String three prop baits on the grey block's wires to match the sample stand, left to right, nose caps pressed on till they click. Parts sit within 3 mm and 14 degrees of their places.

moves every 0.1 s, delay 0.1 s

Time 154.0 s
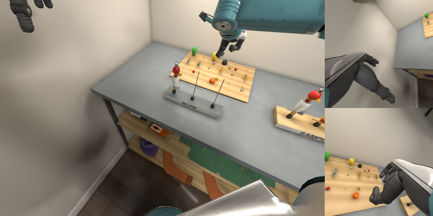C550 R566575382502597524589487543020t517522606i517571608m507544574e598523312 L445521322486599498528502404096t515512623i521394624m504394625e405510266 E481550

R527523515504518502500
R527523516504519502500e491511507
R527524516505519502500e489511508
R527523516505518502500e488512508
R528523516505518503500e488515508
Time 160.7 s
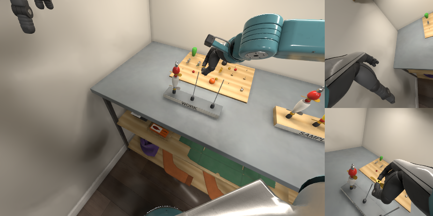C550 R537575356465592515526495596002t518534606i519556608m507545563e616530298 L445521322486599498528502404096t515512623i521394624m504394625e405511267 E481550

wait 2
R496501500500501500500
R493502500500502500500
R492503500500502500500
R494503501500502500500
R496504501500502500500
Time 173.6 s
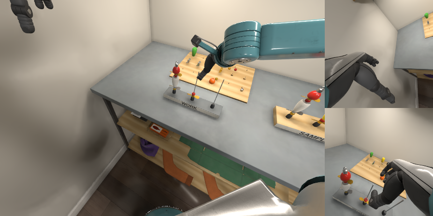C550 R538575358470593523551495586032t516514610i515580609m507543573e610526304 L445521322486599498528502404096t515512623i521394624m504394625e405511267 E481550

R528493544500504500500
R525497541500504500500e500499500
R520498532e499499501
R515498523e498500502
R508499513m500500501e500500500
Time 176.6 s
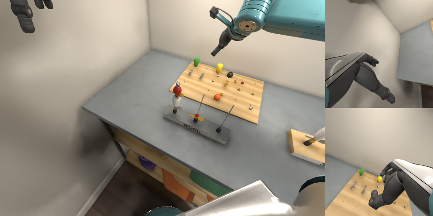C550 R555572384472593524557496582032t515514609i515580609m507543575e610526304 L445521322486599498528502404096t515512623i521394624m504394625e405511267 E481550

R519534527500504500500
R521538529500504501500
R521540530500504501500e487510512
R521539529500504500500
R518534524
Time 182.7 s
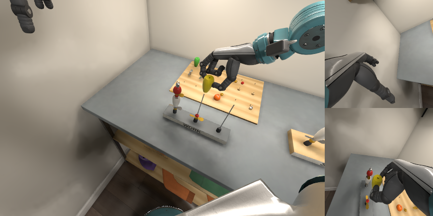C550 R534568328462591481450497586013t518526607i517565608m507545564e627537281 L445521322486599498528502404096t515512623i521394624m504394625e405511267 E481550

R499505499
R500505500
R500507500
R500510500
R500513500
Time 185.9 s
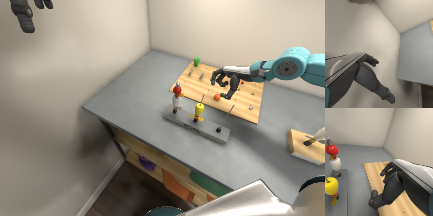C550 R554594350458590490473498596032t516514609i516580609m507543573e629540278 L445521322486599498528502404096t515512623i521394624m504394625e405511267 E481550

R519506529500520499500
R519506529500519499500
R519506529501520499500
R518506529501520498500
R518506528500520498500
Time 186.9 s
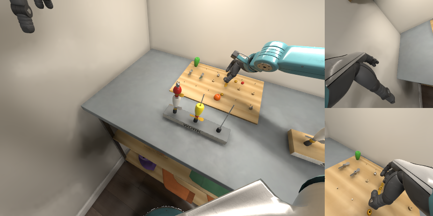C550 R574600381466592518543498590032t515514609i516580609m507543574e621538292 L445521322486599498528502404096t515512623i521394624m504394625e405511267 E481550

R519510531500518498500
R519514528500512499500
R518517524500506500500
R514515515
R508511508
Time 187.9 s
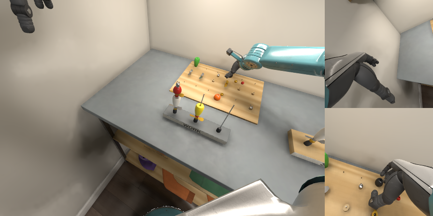C550 R586610399473593526564498576032t515514609i516580609m507543574e610541304 L445521322486599498528502404096t515512623i521394624m504394625e405511267 E481550

hold
R507507504t501505498i501495498
R514514508
R514519508e492505507
R509518506t500503499i500495500
R504512503t500504499i500495500
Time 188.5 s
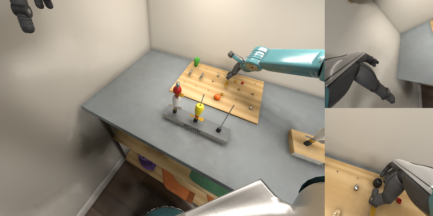C550 R590615402473593526564498576026t516518607i516575608m507543574e608543306 L445521322486599498528502404096t515512623i521394624m504394625e405511267 E481550

R501508501i501495500
Rt501503500i501495500
Ri501495500
Ri500495500
Rt500504500i500495500
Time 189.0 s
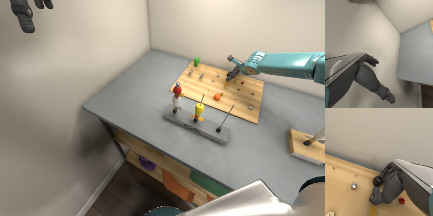C550 R591618403473593526564498577018t517522606i518567608m507543574e607544308 L445521322486599498528502404096t515512623i521394624m504394625e405511267 E481550

R501498501t500505500i500499500
R500493500t500502500
R499485498i501497499m500500499
R496479495t500502499i501495498m500500497
R491474488501497500500t500501499i501496498
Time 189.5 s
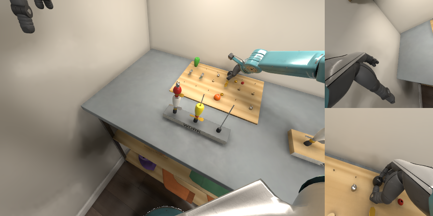C550 R591615402473593526564498576015t517524607i518566608m507543574e608543306 L445521322486599498528502404096t515512623i521394624m504394625e405511267 E481550

R485473480500494500500t500502499m500500497
R480474473500489500500i500496499m500500497
R477478469500485500500t500503499m500500497
R476481467500482500500i501495498m500500497
R475482468499481500500t500503499i501494498m500500497
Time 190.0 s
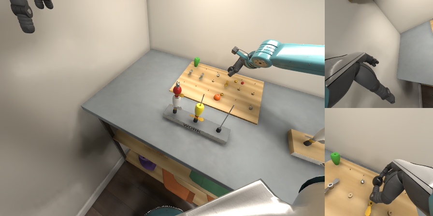C550 R583602391470593523553497585014t517525606i517565608m507543569e618539297 L445521322486599498528502404096t515512623i521394624m504394625e405511267 E481550

R474483468499481500500t500503498i501493497m500500497
R474482467500481500500t500504498m500500497
R475482467500481500500
R475482467499481501500m500501498
R475482468499481501500
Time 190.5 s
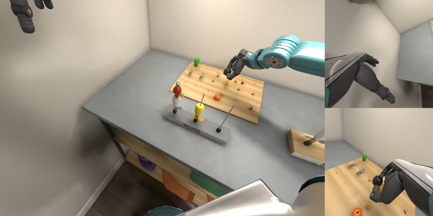C550 R570593373465593512522496598013t518526607i517565608m507543565e625539286 L445521322486599498528502404096t515512623i521394624m504394625e405511267 E481550

R475482468499482500500
R475482468500482500500
R475482467500481500500
R474482468499481501500
R474482468499482501500
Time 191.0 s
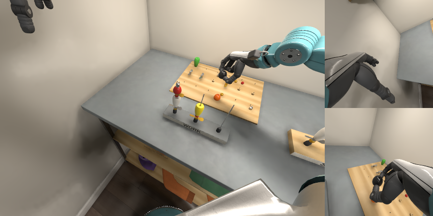C550 R557583356463593499489496599013t518526607i517565608m507544563e628539279 L445521322486599498528502404096t515512623i521394624m504394625e405511267 E481550

R474482468499482500500
R474482467500482500500
R474483467500483500500
R474485468499485500500
R476492474499490500500
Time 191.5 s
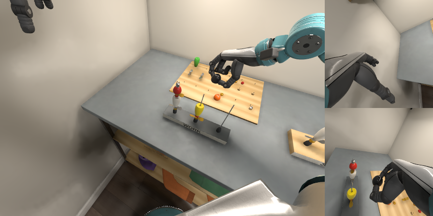C550 R543574338465593487458497591013t518526607i517565608m507544563e628538278 L445521322486599498528502404096t515512623i521394624m504394625e405511267 E481550

R479499483499495501500t498501498i501495498m500501499
R486506493m500501500
R493508501t499500499i501496499m500500501
R498507504500500500500m500499503
R499505503
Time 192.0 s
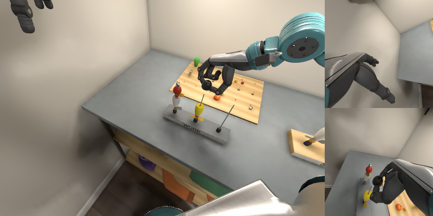C550 R534574330466593483449497586014t517526606i518565608m507545563e627537282 L445521322486599498528502404096t515512623i521394624m504394625e405511267 E481550

Rm500500502
hold
hold
R500500496
R499501492499500501500
R498502491
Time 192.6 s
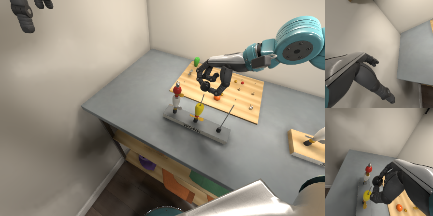C550 R534575330466593483449497586014t517525606i518565608m507544566e627537282 L445521322486599498528502404096t515512623i521394624m504394625e405511267 E481550

R499503493
R499504496
R500505499
R500506499
R500507500
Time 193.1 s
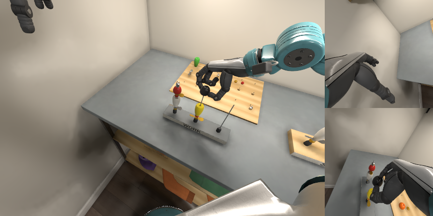C550 R533577327466592482449498586014t517525606i518565608m507544566e627538281 L445521322486599498528502404096t515512623i521394624m504394625e405511267 E481550

R500510500
R500514500
R500523500
R500528500
R500524500
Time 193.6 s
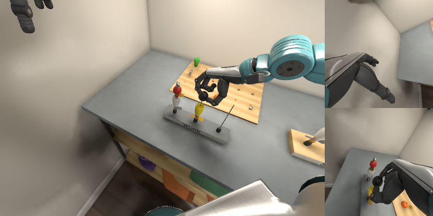C550 R533583327466592482449498586014t517525606i518565608m507544566e627539281 L445521322486599498528502404096t515512623i521394624m504394625e405511267 E481550

R500516500
hold
R500502500
hold
hold
Ri500498499
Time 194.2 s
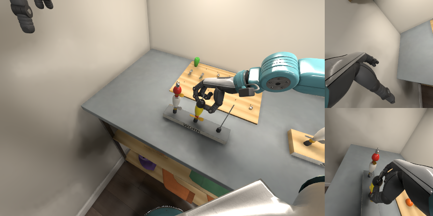C550 R533591327466592482449498586014t517525606i518565608m507544566e627540282 L445521322486599498528502404096t515512623i521394624m504394625e405511267 E481550

R500501500t500500501i500499500
Rt500499500i500501500
R501500501t500498500i500502500
R505498503t500497500i500502500
R511494507500501500500t500496501i500503500
R517488513500505500500t499498500i499504500m500500502
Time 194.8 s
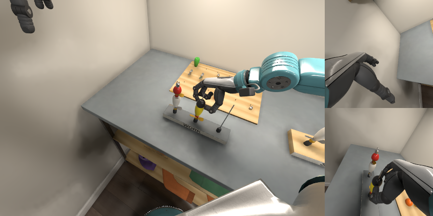C550 R534591328466592482449498586018t517523607i518567608m507544566e627540281 L445521322486599498528502404096t515512623i521394624m504394625e405511267 E481550

R520484517500509500500t499501499i499503499m500499505
R518485519500514500500t500502499m500500505
R515488519500518500500m500500505
R511489520500519500500
R508489520500520500500m500500502
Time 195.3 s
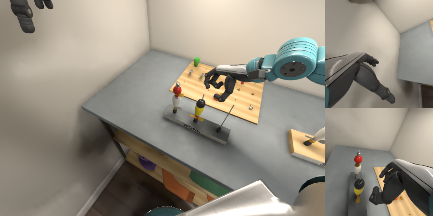C550 R543584336463592489466498594020t517523606i517571608m507544572e629539277 L445521322486599498528502404096t515512623i521394624m504394625e405511267 E481550

R505490520500520499500
R504492521501520499500
R503494522501519499500
R503496522500520500500m500500501
R502498523500520500500
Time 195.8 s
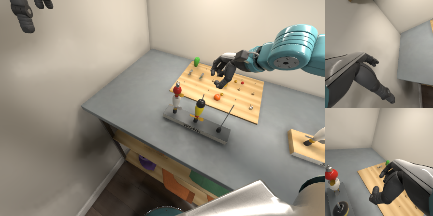C550 R546579348462592503501497600019t517523606i517571608m507544574e626538283 L445521322486599498528502404096t515512623i521394624m504394625e405511267 E481550

R502499523500520499500
R501501523501520499500e484493525
R500503523501520499500
R499505523501520500500
R499508522500520500500
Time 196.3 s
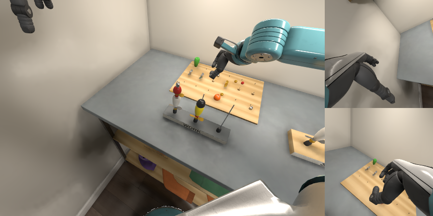C550 R547579361466593516537497593019t517523606i517571608m507544574e619536295 L445521322486599498528502404096t515512623i521394624m504394625e405511267 E481550

R498510521500519499500
R497511520500519499500
R497512520501520499500
R497512520501520500500
R496513520500520500500
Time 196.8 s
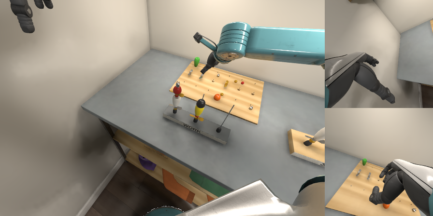C550 R546584372475593527567496574019t517523606i517571608m507544574e606536308 L445521322486599498528502404096t515512623i521394624m504394625e405511267 E481550

R496513520500520499500
R496513519500519499500
R496512520501519500500e467503517
R497512520501520500500
R497512520501520499500
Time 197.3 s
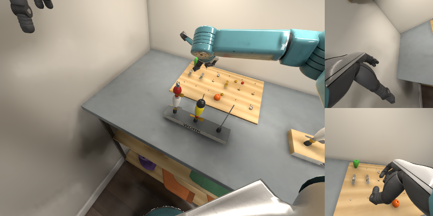C550 R544591383486593534589496546019t517523606i517571608m507544574e590538318 L445521322486599498528502404096t515512623i521394624m504394625e405511267 E481550

R496513520500519499500
R497514521500519499500
R498515522501519500500
R499518523501518500500
R503522521501513500500
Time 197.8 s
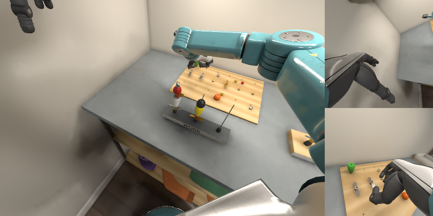C550 R543598394500593537599495512019t517523606i517571608m507544574e569544324 L445521322486599498528502404096t515512623i521394624m504394625e405511267 E481550

R508524517500507499500
R510520509
R509513503
R506507500501500500500
R504504500
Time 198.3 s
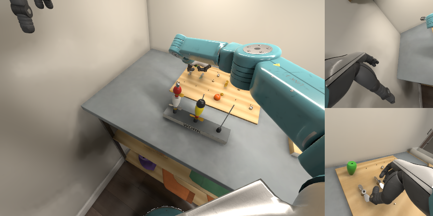C550 R546608401505593537600495499019t517523606i517571608m507544574e557550324 L445521322486599498528502404096t515512623i521394624m504394625e405511267 E481550

hold
hold
R500500500
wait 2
R508506498t500505500i500495500
R515512496
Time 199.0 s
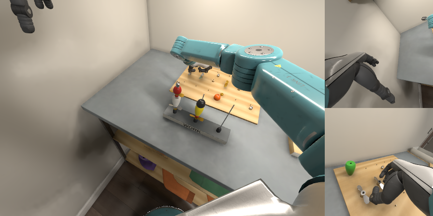C550 R547610401505593537600495499019t517523606i517571608m507544574e558551324 L445521322486599498528502404096t515512623i521394624m504394625e405511267 E481550

R516515497i500495500
R511515498i500495500e507503499
R505511499t500501500i500495500
R502506499t501502500i501495500
Rt501503500i501495500
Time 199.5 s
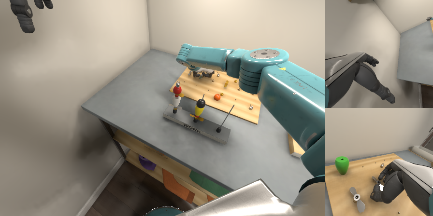C550 R553616400506593537600495499010t517528606i518562608m507544574e563553323 L445521322486599498528502404096t515512623i521394624m504394625e405511267 E481550

R500501500t500504500i500495500
Rt500504500i500495500
Rt500504500i501495500
R500496500t500500499i500499500
R500491500t500501499i500498498m500500499
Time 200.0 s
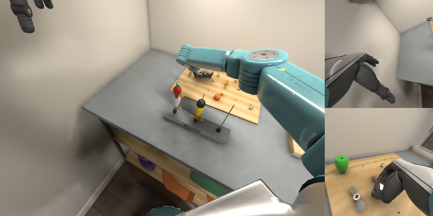C550 R553617400505593537600495499002t518533607i519556609m507544574e562553323 L445521322486599498528502404096t515512623i521394624m504394625e405511267 E481550

R500484499t501503498i501496497m500500497
R499477497t501505498i501495497
R497469492500497500500m500500497
R496464488500493500500t500505498i501494497m500500497
R496465485500488500500m500500497
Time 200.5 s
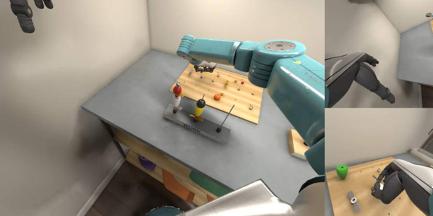C550 R552605397504593538600495502001t518534606i519556608m507544571e568548324 L445521322486599498528502404096t515512623i521394624m504394625e405511267 E481550

R495470485500484500500m500500497e534480493
R495475485500481500500m500500497e532482492
R495476485499480500500
R496476485499481500500i501493497m500500497
R496476486499481500500
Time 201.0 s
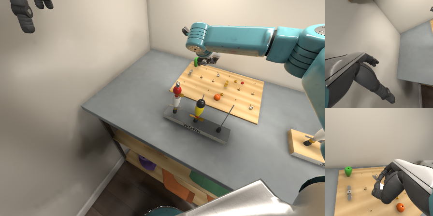C550 R549590389493593537594494532001t518534606i519556608m507544566e585539320 L445521322486599498528502404096t515512623i521394624m504394625e405511267 E481550

R495477486500480500500m500500497
R495476486500480501500
R495475485500481501500
R495473485500483500500
R495476485499488500500e512489491
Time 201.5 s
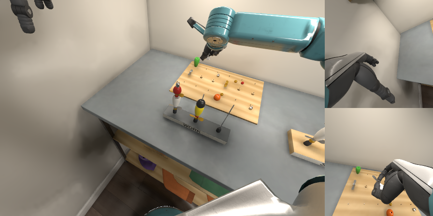C550 R546577381480592533578495563001t518534606i518556608m507544563e598534313 L445521322486599498528502404096t515512623i521394624m504394625e405511267 E481550

R495480488499493500500
R497488493
hold
hold
hold
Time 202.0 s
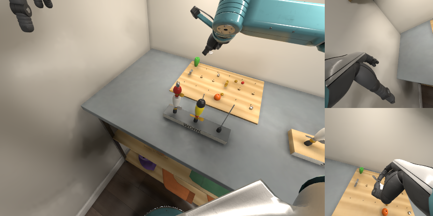C550 R545570377477593530572495570001t518534606i518556608m507544563e602530310 L445520322486599498528502404096t515512623i521394624m504394625e405510267 E481550

R500500500 B496502500
B485506500
B470511500
B458516500
B454518500
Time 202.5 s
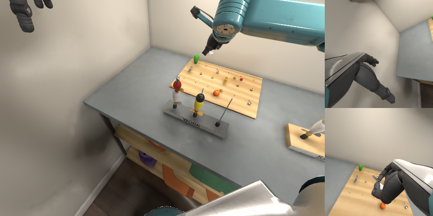C550 R545570377477593530572495570001t518534606i518556608m507544563e602530312 L445521322486599498528502404096t515512623i521394624m504394625e405510269 E481550

B457516501
B466512501
B481507500
hold
hold
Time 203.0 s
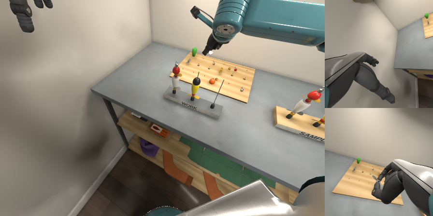C550 R545569377477593531572495570001t518534606i518556608m507544563e602530312 L445520322486599499527503404096t515512623i521394624m504394625e405511268 E481550

hold
hold
hold
hold
hold
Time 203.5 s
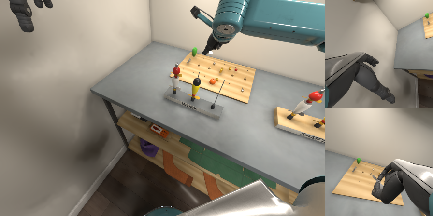C550 R545570377477593530572495570001t518534606i518556608m507544563e602530311 L445520322486599498528502404096t515512623i521394624m504394625e405510267 E481550

R498501491500496500500
R495502482500492500500
R495503480500487500500
R495503483500484500500
R496503486500482500500
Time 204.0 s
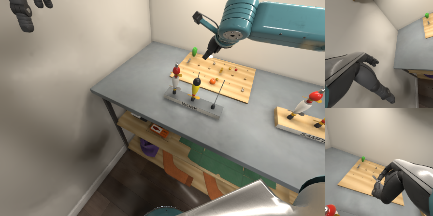C550 R543571370474593527561495579001t518534606i518556608m507544563e606531308 L445520322486599498528502404096t515512623i521394624m504394625e405510267 E481550

R497502488500481500500
R497502489500481500500
R497502489499481500500
R496501489499481501500
R496500488500481501500
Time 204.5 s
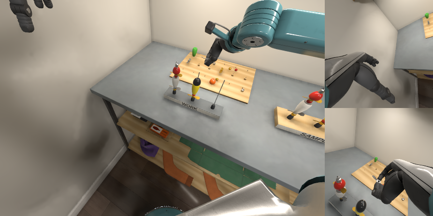C550 R541572364466593516532495595001t518534606i518556608m507544563e614534300 L445520322486599498528502404096t515512623i521394624m504394625e405510267 E481550

R495499485500481500500
R494499483500483500500
R492500481500488500500
R491502483500493500500
R494506491
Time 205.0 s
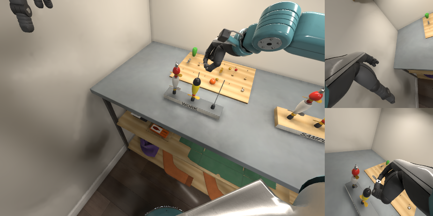C550 R538572355463593507504494600001t518534606i518556608m507544563e620535294 L445520322486599498528502404096t515512623i521394624m504394625e405510267 E481550

R498508501499499501500
R500507505
R500504504
R500502501
hold
